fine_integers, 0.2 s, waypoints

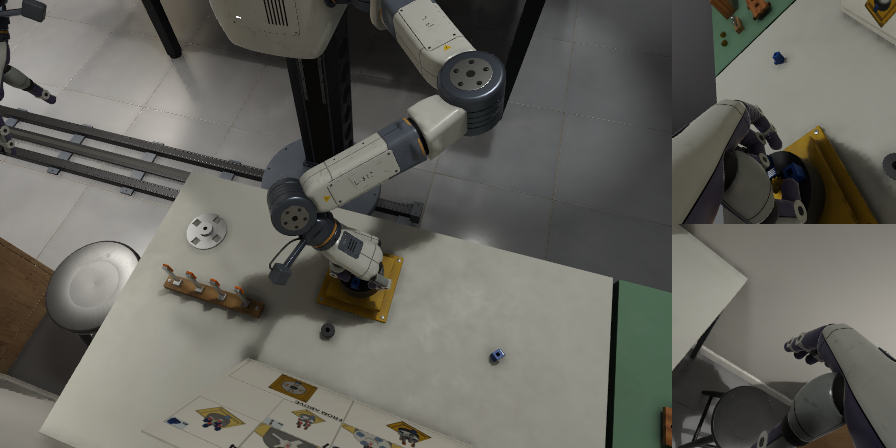R 541 -254 290, 0 0 -100, 100 0 0, 96, tips 15 -12 123, 21 106 124, 4 106 125, -13 107 122, -28 104 102. L 568 345 69, 0 4 -100, -2 -100 -4, 21, tips 17 -22 107, 17 -70 108, 7 -44 67, -10 -41 58, -22 -40 53. Camera 850 448 834, -44 -21 -87, -32 94 -7
54072,-25360,29024,-22203,-22208,4,9600,1495,-1204,12306,2111,10564,12424,395,10632,12533,-1254,10668,12163,-2814,10436,10223,56812,34534,6935,-30996,368,69,2050,1708,-2172,10691,1689,-7045,10766,675,-4398,6739,-995,-4054,5792,-2168,-3987,5270

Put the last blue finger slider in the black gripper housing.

54056,-25321,29046,-22203,-22213,1,9600,1492,-1200,12307,2112,10562,12425,393,10631,12533,-1256,10666,12164,-2815,10434,10224,57345,38407,8189,-31014,1894,-29,1982,1673,-2248,10644,1659,-7169,10756,575,-4379,7282,-996,-4045,6347,-2131,-3918,5717
